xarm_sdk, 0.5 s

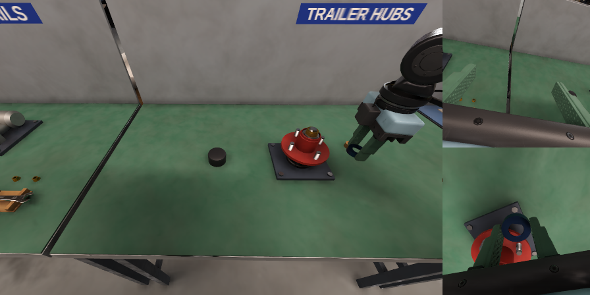R 502 -325 133, 1 0 -100, -99 16 -1, 39. L 330 445 389, 92 -9 -38, -9 -100 2, 110. Base. Camera 207 2 429, 70 1 -71, 2 -100 0
right.set_servo_cartesian([502.1, -325.0, 133.3, -179.5, 0.1, -99.2])
right.set_gripper_position(298)
left.set_servo_cartesian([330.0, 445.0, 389.4, 176.8, -67.7, -2.0])
left.set_gripper_position(850)
base.move(0.0, 0.0, 0.0)

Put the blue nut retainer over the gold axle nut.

right.set_servo_cartesian([582.3, -270.8, 163.5, -180.0, 0.5, -147.1])
right.set_gripper_position(222)
left.set_servo_cartesian([329.9, 444.9, 389.4, 176.7, -67.7, -2.0])
base.move(0.0, -0.1, 0.0)
